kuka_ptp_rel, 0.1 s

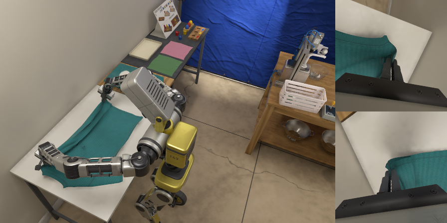R joints 90 31 -118 51 -81 47 -68, 659 -294 79, 38 0 -92, -92 -1 -38, 4. L joints 90 32 -117 53 -82 48 113, 654 302 78, 38 0 -93, 93 1 38, 5. Torso joints 427. Base. Camera -282 736 1385, 26 -63 -73, -91 -42 4

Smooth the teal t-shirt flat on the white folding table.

R: PTP_REL {A1 -1.20, A2 -0.96, A3 0.57, A4 -2.20, A5 0.41, A6 -0.86, A7 -1.15}
R: GRIP(0.0)
L: PTP_REL {A1 -1.07, A2 -0.66, A3 0.39, A4 -1.63, A5 0.10, A6 -1.18, A7 -0.72}
L: GRIP(0.0)
